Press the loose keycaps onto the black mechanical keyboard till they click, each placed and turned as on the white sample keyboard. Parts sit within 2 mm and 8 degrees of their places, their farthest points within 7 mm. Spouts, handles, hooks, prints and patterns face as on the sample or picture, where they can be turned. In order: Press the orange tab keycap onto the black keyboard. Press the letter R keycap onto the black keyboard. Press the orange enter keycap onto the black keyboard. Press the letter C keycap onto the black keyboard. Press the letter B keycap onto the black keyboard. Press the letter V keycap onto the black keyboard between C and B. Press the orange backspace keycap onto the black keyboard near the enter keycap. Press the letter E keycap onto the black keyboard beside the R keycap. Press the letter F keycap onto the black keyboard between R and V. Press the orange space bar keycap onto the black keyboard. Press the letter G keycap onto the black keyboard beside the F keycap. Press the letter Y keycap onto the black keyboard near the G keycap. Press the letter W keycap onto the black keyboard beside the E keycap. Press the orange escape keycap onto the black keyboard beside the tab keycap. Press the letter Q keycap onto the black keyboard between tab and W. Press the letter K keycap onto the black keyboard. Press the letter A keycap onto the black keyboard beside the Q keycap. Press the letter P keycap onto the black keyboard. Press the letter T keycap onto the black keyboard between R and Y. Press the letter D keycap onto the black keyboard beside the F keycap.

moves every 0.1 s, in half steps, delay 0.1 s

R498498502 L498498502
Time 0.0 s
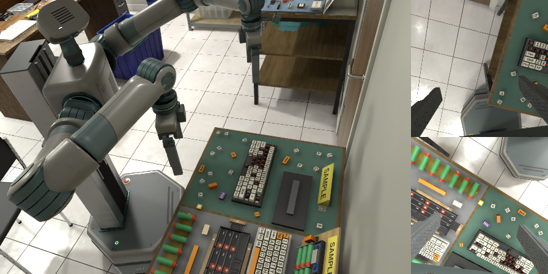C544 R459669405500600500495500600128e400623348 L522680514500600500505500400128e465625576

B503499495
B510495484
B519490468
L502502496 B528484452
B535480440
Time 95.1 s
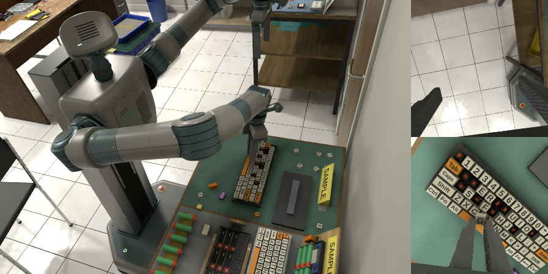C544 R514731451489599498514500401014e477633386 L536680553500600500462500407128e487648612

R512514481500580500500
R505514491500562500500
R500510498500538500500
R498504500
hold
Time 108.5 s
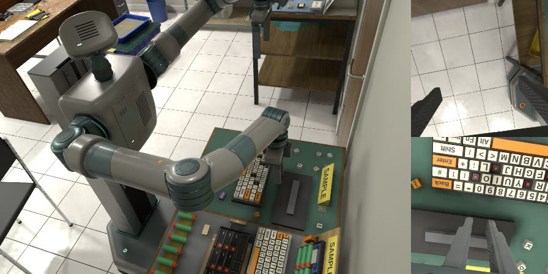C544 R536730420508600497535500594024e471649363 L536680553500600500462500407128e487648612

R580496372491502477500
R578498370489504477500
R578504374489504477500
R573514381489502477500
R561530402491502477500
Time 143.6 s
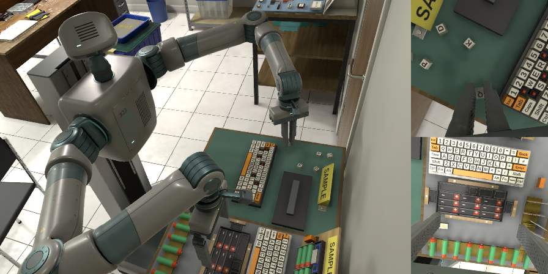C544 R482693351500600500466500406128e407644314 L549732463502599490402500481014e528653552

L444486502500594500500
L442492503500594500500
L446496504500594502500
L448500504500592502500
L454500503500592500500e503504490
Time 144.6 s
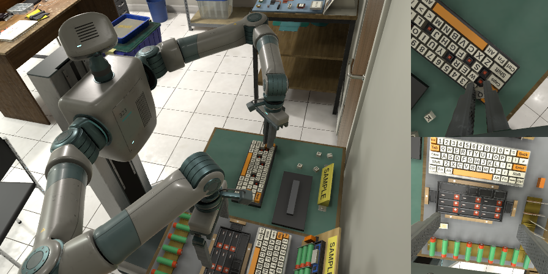C544 R482693351500600500466500406128e408644314 L529731464490599496460500592014e528655552

L484512504500594500500e506508479
L488512503500590500500e505506477
L494512505500578500500
L496508504500560500500
L498504502500538500500
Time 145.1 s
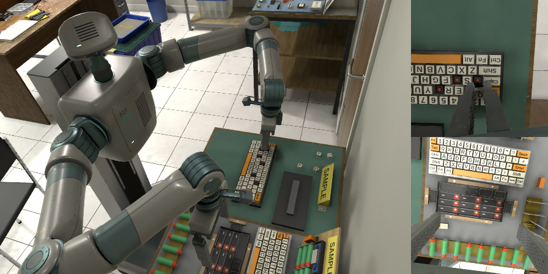C544 R482693351500600500466500406128e408644314 L527733465490599503523500597014e529657548

hold
hold
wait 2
L500508502
L500514504
L498514504
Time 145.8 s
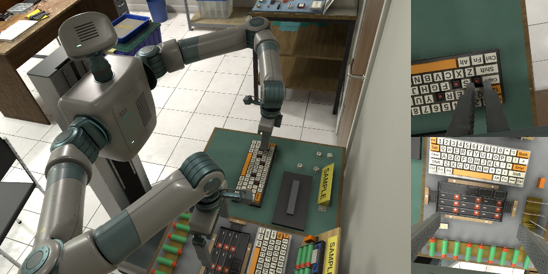C544 R482693351500600500466500406128e407644314 L527734465490599504534500594014e529657547

L498506502500500500510
L498500502500500500508
hold
hold
L500498500498500498500
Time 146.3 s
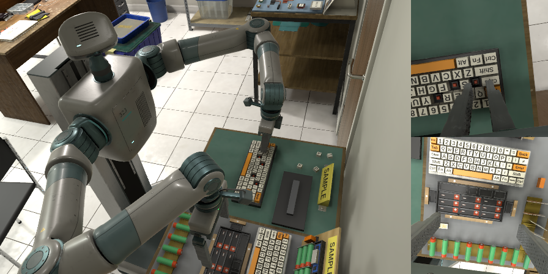C544 R482693351500600500466500406128e407644314 L527736465490599504534500594022e529659547

L506494497495500489500
L514488496492500481500
L514486496492500481500
L508488499495500489486
L502494500
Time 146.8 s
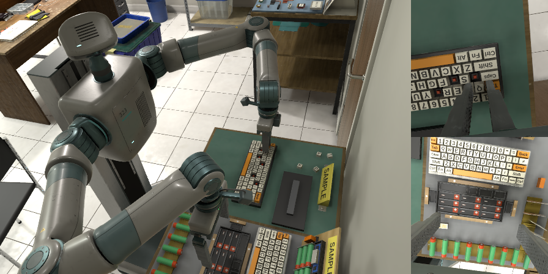C544 R482693351500600500466500406128e408644314 L529734464499600500534500594020e529658548

L500500500
L498504500
L498508502
L498512502
L498518502
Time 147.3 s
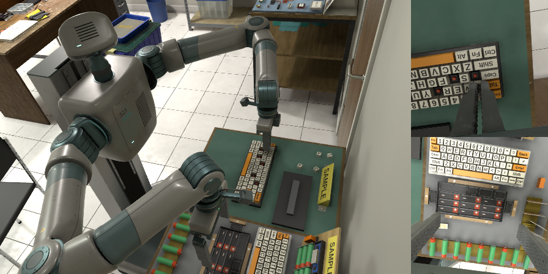C544 R482693351500600500466500406128e408644314 L529735464500600500534500594007e529658549

L498526502
L498534502
L498536502
hold
hold
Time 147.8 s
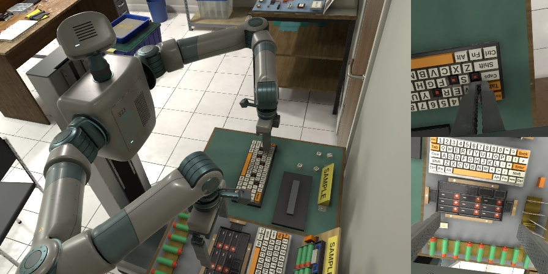C544 R481693351500600500466500406128e408644314 L529736464500600500534500594007e529659549

hold
L498534502500500500500
hold
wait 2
L498508502e500500500
L500486502e498486502
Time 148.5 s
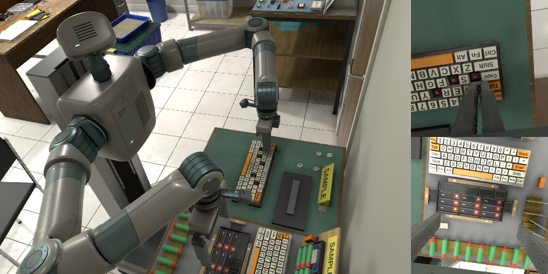C544 R482693351500600500466500406128e408644314 L529736464500600500534500594007e529659548

L507470495e500480496
L519460486500498500519e502478484
L533460472498484500500e503480475
L550474460498466502500
L569486448496444502500
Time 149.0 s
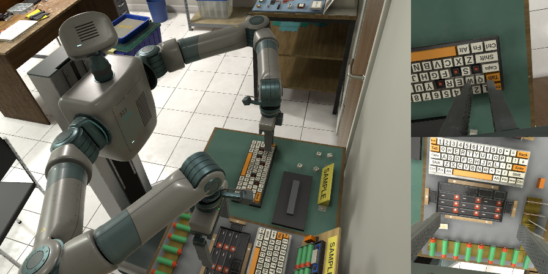C544 R482693351500600500466500406128e408644314 L532731462500600500532500595026e529655546

L580492439496426504500
L584502438494416505500
L578510439494414505500e507512437
L569522448496412504500e505518441
L556532457497412506500e504524449
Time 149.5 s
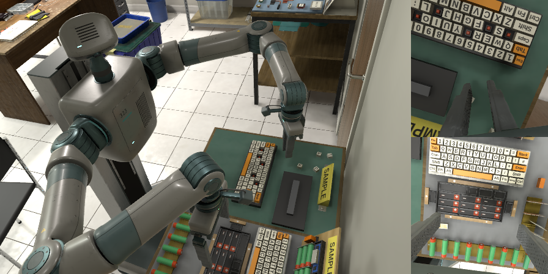C544 R482693351500600500466500406128e408644314 L547730450497600497483503598026e531656535

L537542472497412508500e504528461
L522544481497416508500
L511538493499428506500
L504528498498442504500
L500516500500464502500
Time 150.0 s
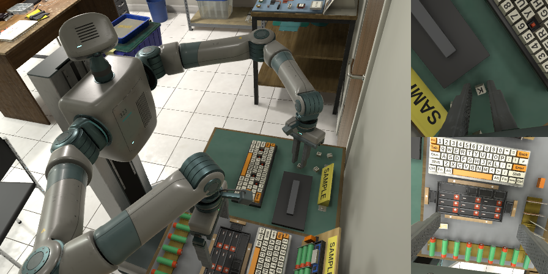C544 R482693351500600500466500406128e407645314 L556738443494600493429501571026e531661528

hold
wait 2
L498498502
hold
L498502502
L498508502498502500500
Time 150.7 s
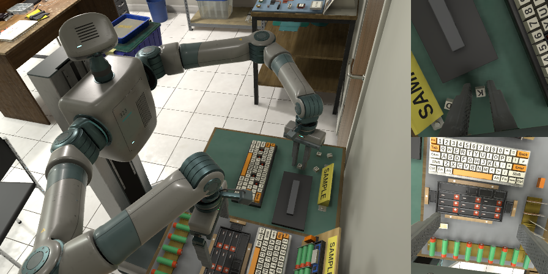C544 R482693351500600500466500406128e407645314 L556740443494599492419500559026e531662528

L498512502
L498510502
L498504502500502500486
hold
hold
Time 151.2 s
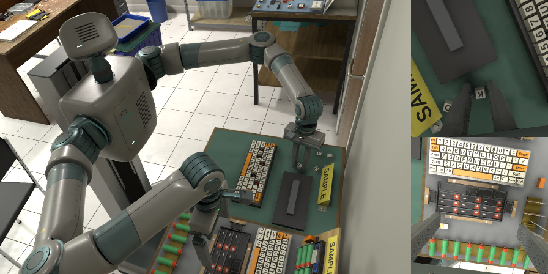C544 R482693351500600500466500406128e408645314 L556742443494599491420500559026e532663529

hold
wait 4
L498490502
L498474502
L488454499500508500500
L470438497500524500500
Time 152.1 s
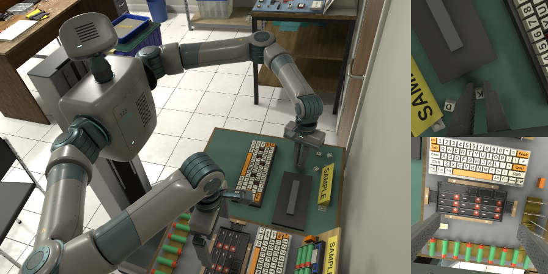C544 R482693351500600500466500406128e407645314 L556741443494599492420500560014e532663529

L439436491500546500500e499468492
L406446485500566500500e499470488
L377466480500578500500e500480478
L360482476500584500500e499488474
L360494476500586502500e500498462
